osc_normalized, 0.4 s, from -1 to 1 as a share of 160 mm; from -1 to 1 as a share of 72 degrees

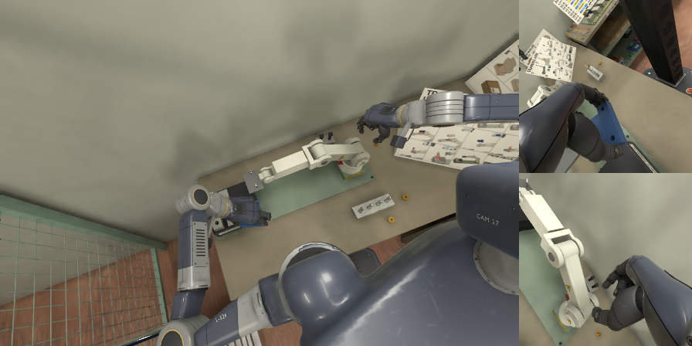R 403 -128 363, 0 0 -100, 91 42 0, 21, tips 15 22 124, 15 72 126, 7 43 74, -10 40 66, -22 39 60. L 310 306 274, 3 -1 -100, 34 94 0, 72, tips 15 -6 125, 23 -94 127, 6 -93 125, -10 -43 56, -22 -42 50. Base. Camera 98 245 1065, 41 -3 -91, -34 -93 -13

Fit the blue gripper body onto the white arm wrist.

[0.000, 0.000, 0.000, 0.000, 0.000, 0.000, 0.56, 0.000, 0.000, 0.000, 0.000, 0.000, 0.000, 0.000, 0.000, 0.000, 0.000, 0.000, 0.000, 0.000, 0.000, 0.000, 0.144, -0.039, 0.187, -0.001, 0.001, 0.227, -0.20, 0.000, 0.000, 0.000, 0.000, 0.000, 0.000, 0.000, 0.000, 0.000, 0.000, 0.000, 0.000, 0.000, 0.000, 0.000, 0.000, 0.000, 0.000]
